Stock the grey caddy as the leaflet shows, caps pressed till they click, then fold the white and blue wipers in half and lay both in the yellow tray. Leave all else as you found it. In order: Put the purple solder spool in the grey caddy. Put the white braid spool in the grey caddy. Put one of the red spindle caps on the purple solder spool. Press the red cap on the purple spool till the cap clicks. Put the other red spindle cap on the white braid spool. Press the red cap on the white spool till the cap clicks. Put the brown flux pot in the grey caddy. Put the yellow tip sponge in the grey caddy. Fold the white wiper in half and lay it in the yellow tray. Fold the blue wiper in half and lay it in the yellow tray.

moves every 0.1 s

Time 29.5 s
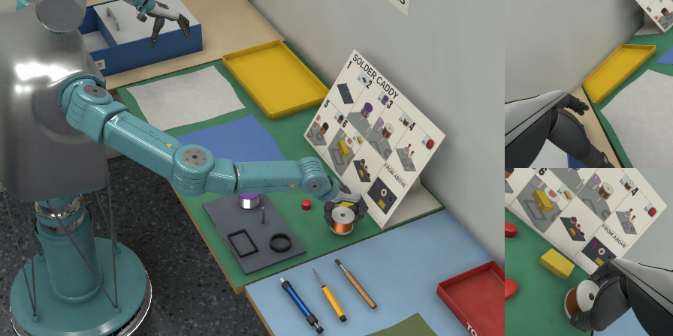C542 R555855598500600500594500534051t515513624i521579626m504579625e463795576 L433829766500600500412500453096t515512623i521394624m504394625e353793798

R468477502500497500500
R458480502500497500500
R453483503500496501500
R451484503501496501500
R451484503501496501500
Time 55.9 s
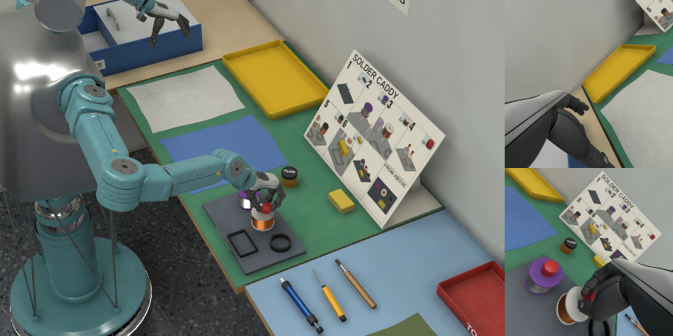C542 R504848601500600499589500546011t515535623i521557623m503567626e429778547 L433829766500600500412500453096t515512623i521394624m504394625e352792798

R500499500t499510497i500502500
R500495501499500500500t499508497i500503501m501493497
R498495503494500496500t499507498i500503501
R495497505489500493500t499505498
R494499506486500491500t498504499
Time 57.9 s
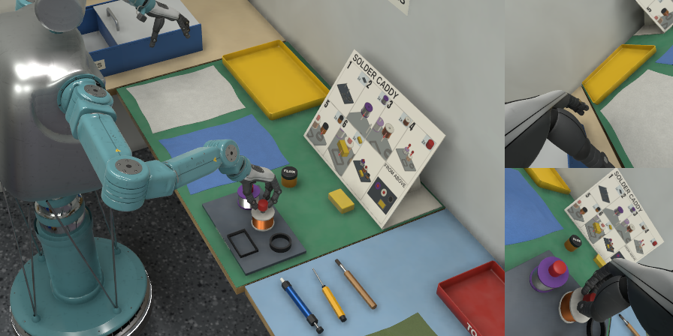C542 R502848603504599485589503546015t515533624i521560624m504567625e431778548 L433829766500600500412500453096t515512623i521394624m504394625e352792798

R500504500
hold
hold
R500501500
hold
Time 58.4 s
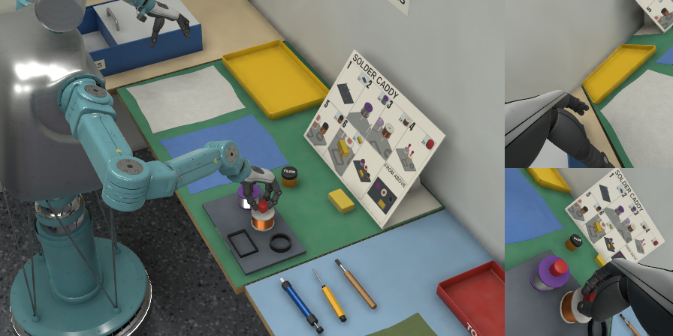C542 R503849603504599485589503546015t515533624i521560624m504567625e431779548 L433829766500600500412500453096t515512623i521394624m504394625e352792798

hold
hold
Rt500502499m500496499
Rt500499500m500499500
Ri500501500m500501500
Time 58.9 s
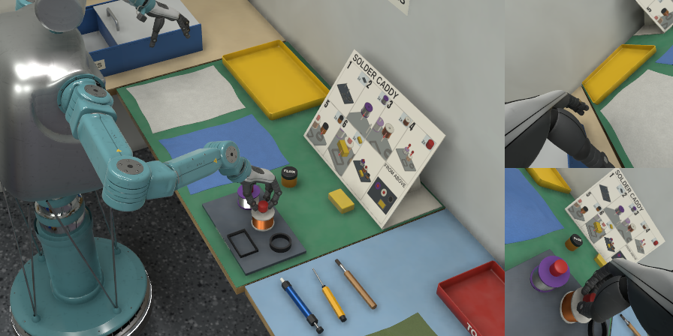C542 R503849603504599485589503546016t515532624i521559624m503567625e431779548 L433829766500600500412500453096t515512623i521394624m504394625e352792798

Rt500499500i500502500m500502500
Rt500498500i500503500m500502500
Rt500497500i500504500m500503500
Rt500491500i500508501m500506500
Ri500508501m500504500
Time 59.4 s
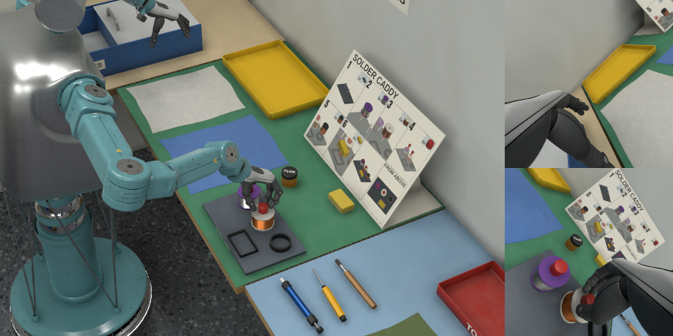C542 R503849603504599485589503546028t514526624i521566624m503573625e431779548 L433829766500600500412500453096t515512623i521394624m504394625e352792798

Rt501493500i500507501m501501500
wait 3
Ri500501500
hold
hold
R501494497505500502500
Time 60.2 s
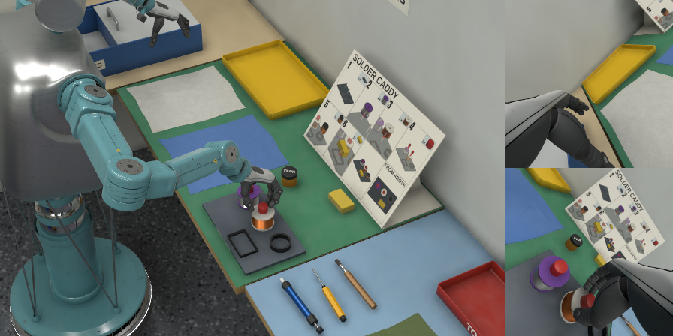C542 R503849603504599485589503546036t515521624i521572625m504572625e431779548 L433829766500600500412500453096t515512623i521394624m504394625e352792798

R503488495509500503500
R504485494510500503500
R504487495509500502500
R503492497
R501497499502500501500
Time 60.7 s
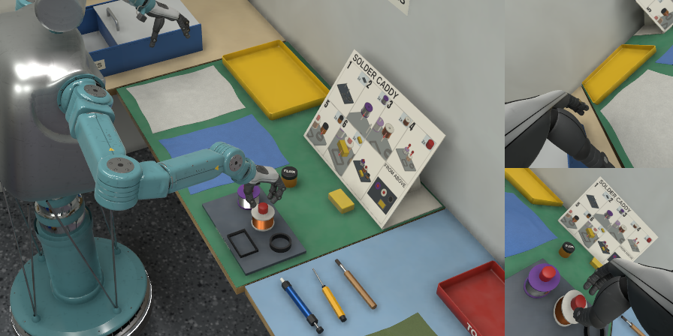C542 R504843601500600500588500547036t515521624i521572625m504572625e428776547 L433829766500600500412500453096t515512623i521394624m504394625e352792798

hold
Rt500502500i500498500m500497500
Rt500504500i500496500m500495500
Rm500495500
Rt500503500i500496500m500495500
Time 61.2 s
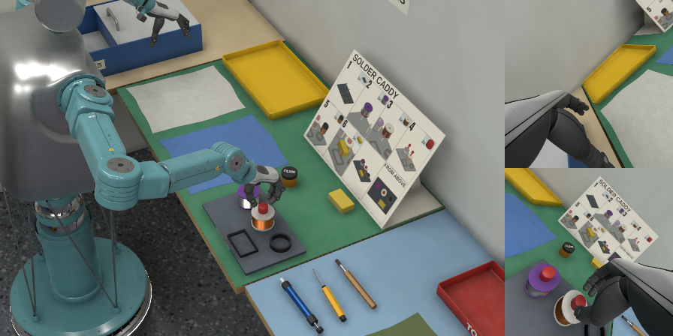C542 R504843601499600500588500547028t515525624i521569625m504567625e428776547 L433829766500600500412500453096t515512623i521394624m504394625e352792798

Rt500503500i500496500m500495500
Ri500496500m500495500
Rt500503500i500496500m500495500
Rt500503500i500496500m500495500
Rt500503500i500496500m500495500
